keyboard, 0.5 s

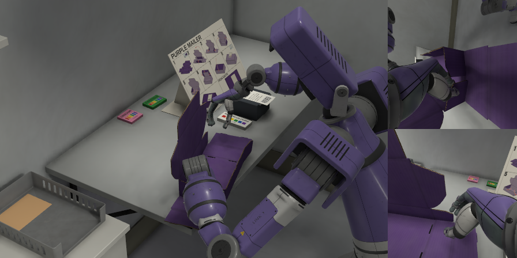R 84 1162 1835, -17 86 -48, -90 6 43, 41, tips 15 19 124, 21 75 125, 4 75 125, -12 75 122. L -4 1218 1529, -50 76 42, -80 -21 -57, 0, tips 19 -40 124, 21 -53 126, 5 -48 122, -10 -36 113. Base. Camera 1273, 0 54 84, 100 0 0

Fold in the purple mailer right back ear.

R> a8 f5 w1 q1 j1
